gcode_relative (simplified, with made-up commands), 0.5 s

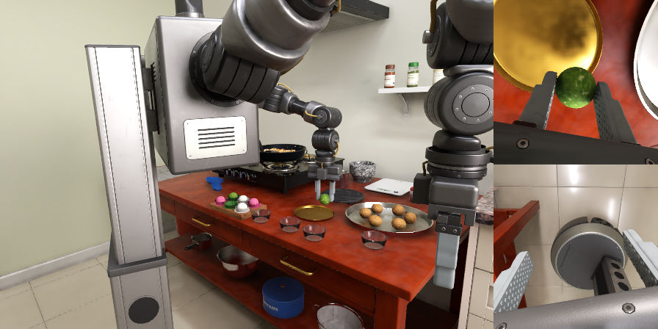R 281 -462 224, 1 1 -100, -82 -57 -1, 92. L 532 176 83, 0 0 -100, 60 -80 0, 39. Base. Camera -104 -727 451, 34 91 -21, 93 -36 -4

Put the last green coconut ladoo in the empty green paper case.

T2 G91 G1 X-31.9 Y25.0 Z13.6 A-0.8 B0.9 C4.2 S37.5
